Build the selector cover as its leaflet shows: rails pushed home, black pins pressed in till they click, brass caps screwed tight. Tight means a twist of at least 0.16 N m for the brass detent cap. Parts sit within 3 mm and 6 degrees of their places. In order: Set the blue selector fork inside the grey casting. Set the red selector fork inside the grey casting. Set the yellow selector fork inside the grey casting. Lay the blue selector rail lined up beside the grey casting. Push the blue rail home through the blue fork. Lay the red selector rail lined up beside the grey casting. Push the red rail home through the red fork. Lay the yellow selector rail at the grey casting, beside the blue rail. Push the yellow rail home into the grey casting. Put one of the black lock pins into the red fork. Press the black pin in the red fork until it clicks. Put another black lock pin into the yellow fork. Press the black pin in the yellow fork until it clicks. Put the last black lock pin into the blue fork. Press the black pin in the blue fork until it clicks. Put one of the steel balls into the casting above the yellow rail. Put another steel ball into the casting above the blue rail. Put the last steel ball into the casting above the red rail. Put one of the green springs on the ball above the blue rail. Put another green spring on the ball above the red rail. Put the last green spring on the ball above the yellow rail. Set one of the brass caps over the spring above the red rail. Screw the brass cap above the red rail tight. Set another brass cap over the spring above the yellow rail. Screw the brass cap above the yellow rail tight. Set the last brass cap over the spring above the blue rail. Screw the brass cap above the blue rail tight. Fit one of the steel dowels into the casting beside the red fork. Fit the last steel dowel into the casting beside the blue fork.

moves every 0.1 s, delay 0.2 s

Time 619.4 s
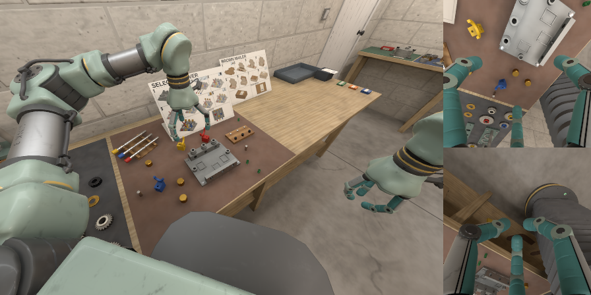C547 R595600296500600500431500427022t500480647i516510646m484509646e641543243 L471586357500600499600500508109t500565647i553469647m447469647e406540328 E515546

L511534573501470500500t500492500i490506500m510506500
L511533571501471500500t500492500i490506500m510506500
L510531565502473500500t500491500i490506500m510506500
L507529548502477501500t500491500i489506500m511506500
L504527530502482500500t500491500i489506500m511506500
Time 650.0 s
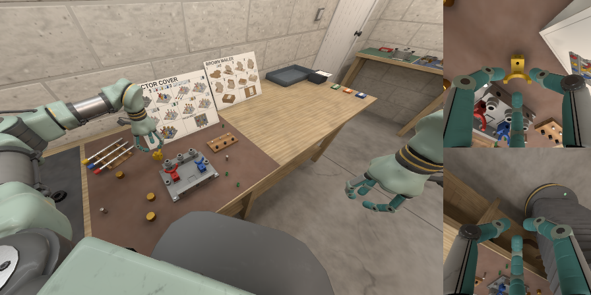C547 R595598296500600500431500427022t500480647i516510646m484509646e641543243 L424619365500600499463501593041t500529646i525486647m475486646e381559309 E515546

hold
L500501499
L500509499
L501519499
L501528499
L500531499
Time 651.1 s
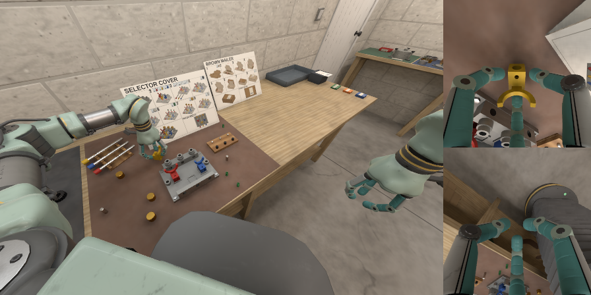C547 R595598296500600500431500427022t500480647i516510646m484509646e641543243 L424632365500600500463500593041t500529646i525486647m475486646e381565309 E515546

Lt500497500i496502500m503502500
Lt500496500m504502500
Li496502500m504502500
Lt500496500i496502500m504502500
Lt500496500i496502500m504502500
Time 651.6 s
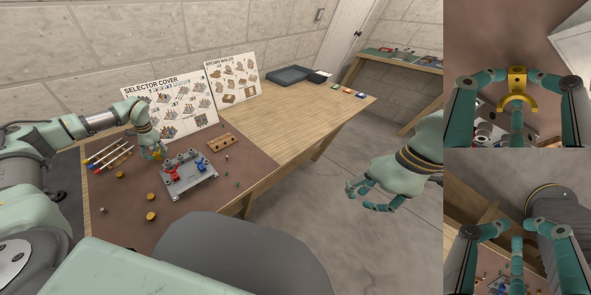C547 R595598296500600500431500427022t500480647i516510646m484509646e641543243 L424633365500600500463500593035t500526646i522487647m478487646e381565309 E515546

Lt500496500i496502500m501500500
Lt500501500i499501499m501501499
Lt500497498i495504497m507504497
Lt500492497i490506495m512507495
Lt500492497i491505496m510506496
Lm507504497
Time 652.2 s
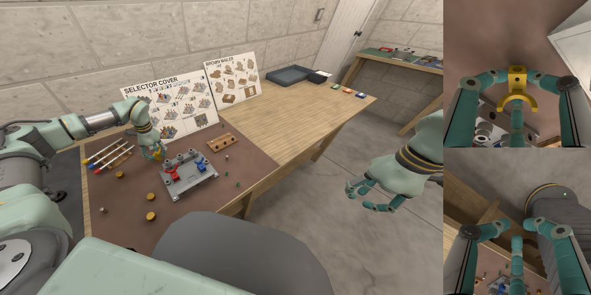C547 R595598296500600500431500427022t500480647i516510646m484509646e641543243 L424633365500600500463500593030t500524646i519489646m480489646e381565309 E515546

Li492506496
hold
Li493507497
hold
hold
L501487499501503500500
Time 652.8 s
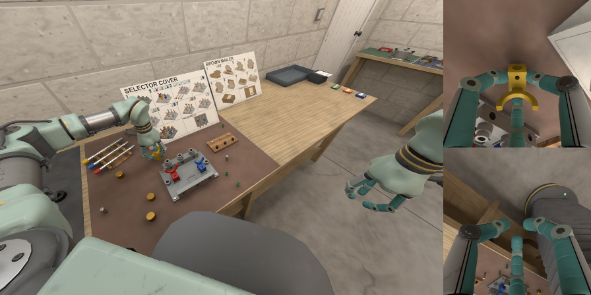C547 R595598296500600500431500427022t500480647i516510646m484509646e641543243 L424633365500600500463500593026t500522646i517489646m483490646e381565309 E515546

L501476499501508499500
L505466499501523499500i493508496
L509465498502538499500
L519469498502551500500t500492497i492509495m507504497
L527474497503556500500t500491496i490509494m508505496
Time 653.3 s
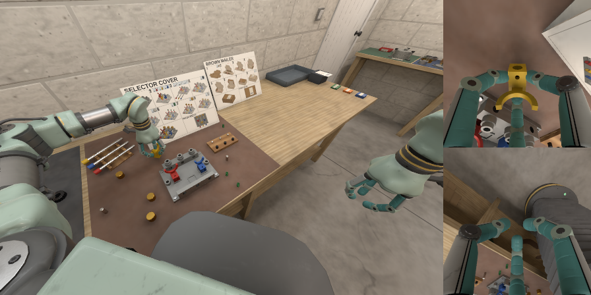C547 R595598296500600500431500427022t500480647i516510646m484509646e641543242 L424628365500600501471499596026t500522646i518489646m483490646e381563309 E515546

L534477497503558501500t500490496i489510494m509506496
L536480496503559501500
L535481494503559501500m508505496
L534483491503559501500
L532485487504559502500
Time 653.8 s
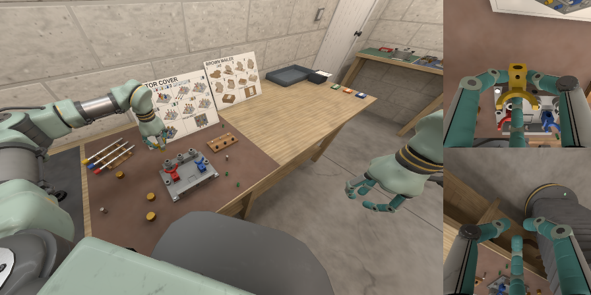C547 R595598296500600500431500427022t500480647i516510646m484509646e641543243 L435617364502600504544496590025t500522646i518490646m484491645e383558312 E515546

L531487484504559502500
L529490480504558503500
L528492476504558503500
L526494472505558503500e507490505
L526496469505559504500i489511493m507505496e507488505
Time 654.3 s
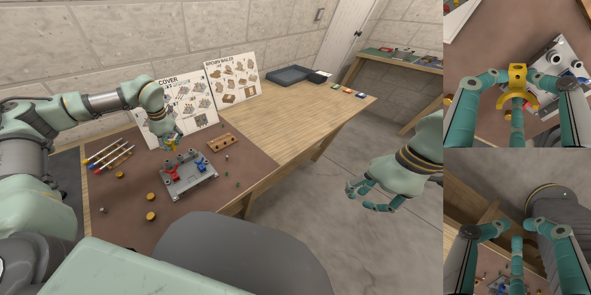C547 R595598296500600500431500427022t500480647i516510646m484509646e641543243 L448612360503600507596495529025t500522646i518490646m484491645e387554316 E515546

L524497467505558504500
L524498466505558505500
L524498466504558505500
L524499466505558506500t500489495m506504497
L524499467505558507500
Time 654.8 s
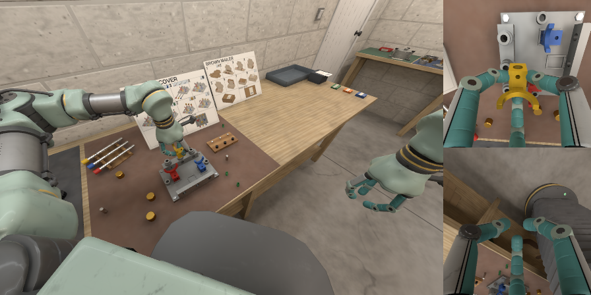C547 R595598296500600500431500427022t500480647i516510646m484509646e641543243 L458611348504599511586502450025t500522646i518490646m484491645e389549318 E515546

L522501468505558507500
L519507473505558507500
L514514479505557507500
L509523486506556507500
L504529492506551507500
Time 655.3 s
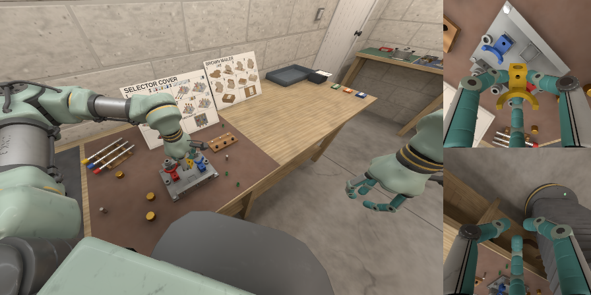C547 R595598296500600500431500427022t500480647i516510646m484509646e641542243 L467611336505599514522513403025t500522646i518490646m484491645e394546322 E515546

L501531496504537505500
L499528498502522503500
L499519499
Lt501489495i489511493m505504497
hold
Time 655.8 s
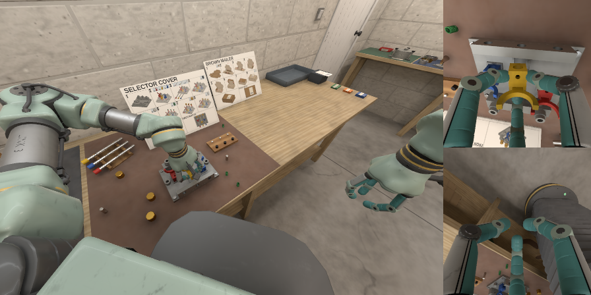C547 R595598296500600500431500427022t500480647i516510646m484509646e641543243 L470622332507598517460519410025t500522646i518490646m484491645e397548324 E515546

hold
hold
L499501499499499500500m505504498
L498502500499498499500
L499504500499498499500
L499504499499498499500
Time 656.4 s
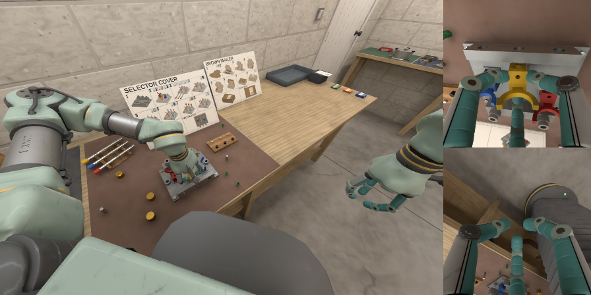C547 R595598296500600500431500427022t500480647i516510646m484509646e641543243 L470625332507598517458518411025t500522646i518490646m483491645e397550324 E515546

L499503498
L499502497
L499501496t501489495i489512493m504503498
hold
L500501498495500501500
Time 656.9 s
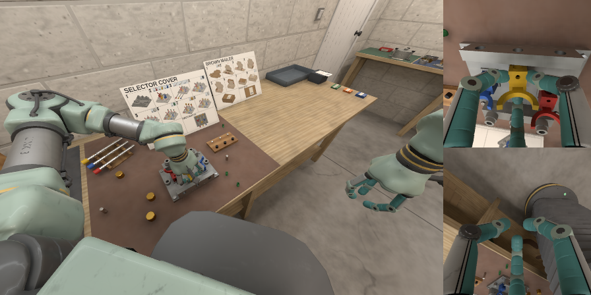C547 R595598296500600500431500427022t500480647i516510646m484509646e641543243 L469627332508598516460517410025t500522646i518490646m483491646e397551324 E515546

L500502501490500503500
L501503504486500505500t501488495i490512494
L502503505485500505500
L502502504488500504500
hold
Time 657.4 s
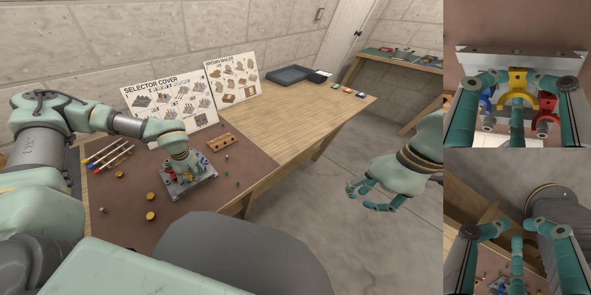C547 R595598296500600500431500427022t500480647i516510646m484509646e641543243 L469628332505600508460509409025t500522646i518490646m483491646e398551325 E515546

Lt501489496i489512493
hold
hold
hold
Lt500494498i495506497m502502499
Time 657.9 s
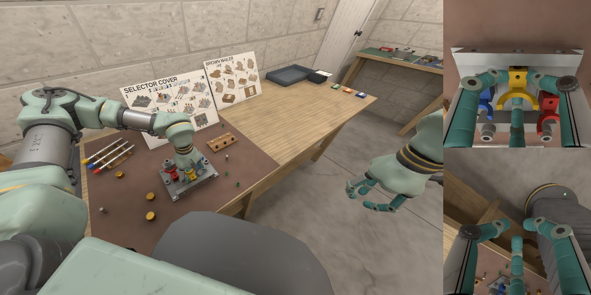C547 R595598296500600500431500427022t500480647i516510646m484509646e641543243 L470629333502600497459498409025t500522646i518490646m483491646e402551327 E515546

Lt500500499i500500501m501500500
Lt500501500i501499500m499499500
Lt500503500i502499500m497499500
Lt500503500i503499499m497498500
hold
Li503499500m497498500
Lm497498500
L499493499i502499501
L499481499i501499501
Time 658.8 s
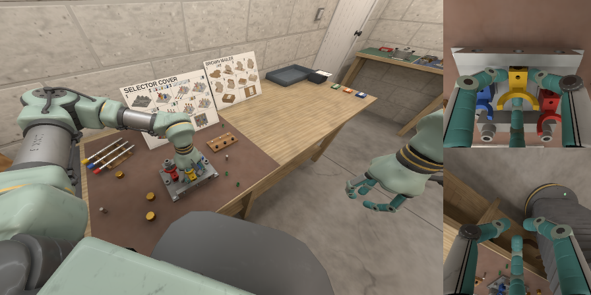C547 R595598296500600500431500427022t500480647i516510646m484509646e641543243 L470629333502600497459498409034t500527646i522488646m480489646e402551327 E515546

L499466500500493500500m499499501
L499454500500480500500
L495452501500464501500
L488458503500453501500
L477471506499446501500
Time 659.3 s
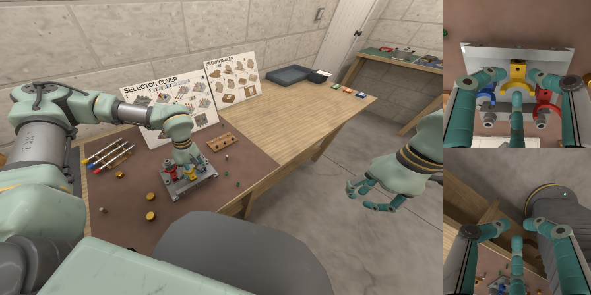C547 R595598296500600500431500427022t500480647i516510646m484509646e641543243 L470621333502600497466498406038t500527646i523487647m477487647e400547326 E515546

L465485510499444501500
L456496513499443502500
L451502515499442502500
L450504515499442502500
L450504515500442502500
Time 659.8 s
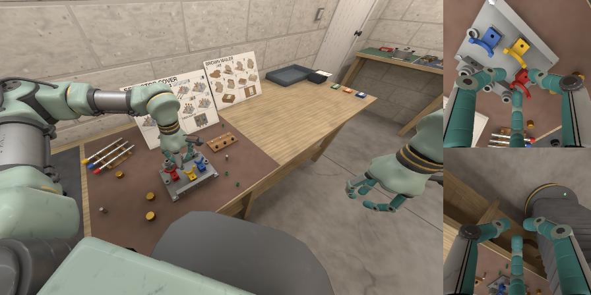C547 R595598296500600500431500427022t500480647i516510646m484509646e641543243 L460610337502600498535497406038t500527646i523487647m477487647e391544319 E515546

L450504515500443502500e474507474
L450504515500443502500
L449504515500443501500
L449504515500442501500
L449504515500442502500
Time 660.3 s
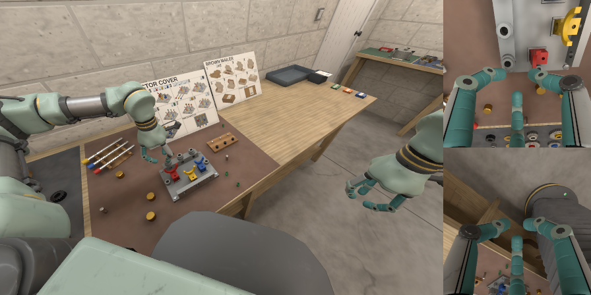C547 R595598296500600500431500427022t500480647i516510646m484509646e641543243 L441612343501600498592498461038t500527646i523487647m477487647e379549308 E515546

L450504515500442502500
L450504515500443502500
L450504515500443501500
L450503515500443501500
L450503514500442501500
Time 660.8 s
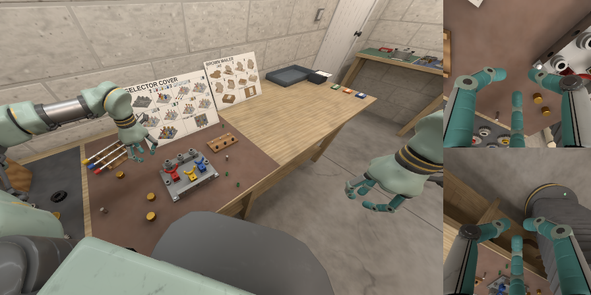C547 R595598296500600500431500427022t500480647i516510646m484509646e641543243 L420615350501600498592499540038t500527646i523487647m477487647e372552298 E515546

L450503514500442502500
L450503515500442502500
L451504515500443501500
L451504515500443501500
L451504515501443501500
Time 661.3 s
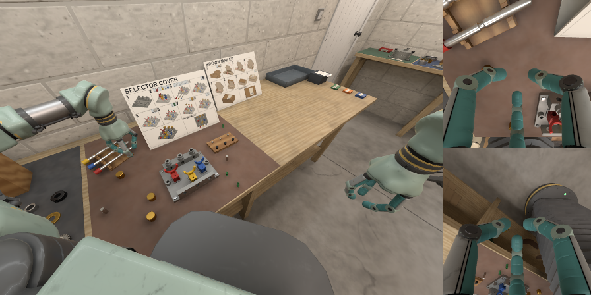C547 R595598296500600500431500427022t500480647i516510646m484509646e641543243 L400617356501600499534501594038t500527646i523487647m477487647e369554293 E515546

L450503515500442501500
Re499500502 L451504514501443501500e504499508
L454505514500444501500
L462508511501449502500
L475511507500458502500
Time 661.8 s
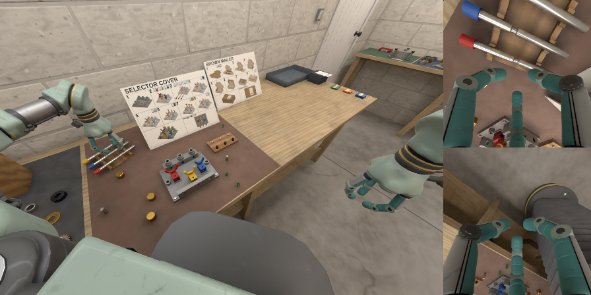C547 R595598296500600500431500427022t500480647i516510646m484509646e641543243 L380619363501600499456501590038t500527646i523487647m477487647e369555293 E515546

L487511503500471501500
hold
L499502499
hold
hold
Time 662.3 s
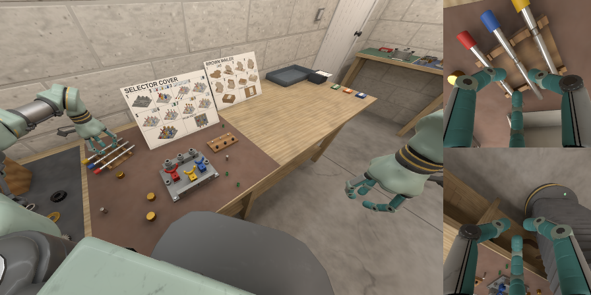C547 R595598296500600500431500427022t500480647i516510646m484509646e641543243 L370623366501600500416501554038t500527646i523487647m477487647e371556296 E515546

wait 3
L501498498
hold
hold
L501498499
hold
hold
L502506500
L502513500501499501500
L502520500
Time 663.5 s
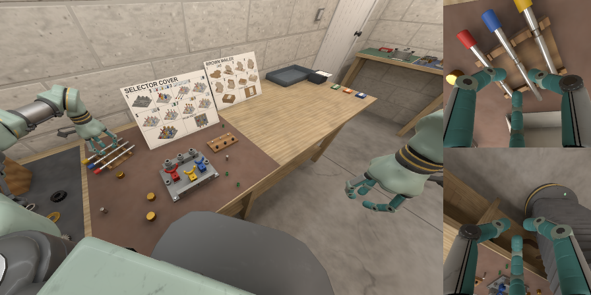C547 R595598296500600500431500427022t500480647i516510646m484509646e641543243 L370623366500600500415501553038t500527646i523487647m477487647e371556296 E515546

L501521499
L501519499500500500500
L500515499
L501509499
hold
